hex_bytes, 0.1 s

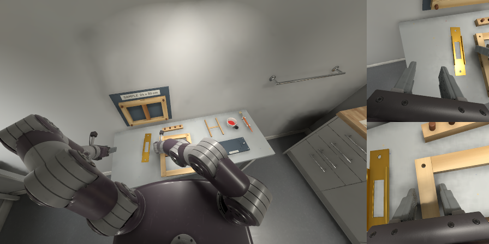R -157 912 462, -9 86 50, 99 1 15, 48. L -436 745 352, 9 85 53, 99 0 -16, 48. Base. Camera 934, 0 80 59, 100 0 0

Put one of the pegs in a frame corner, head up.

84B7FE77F8008008007E38008008008008008007D1800800800
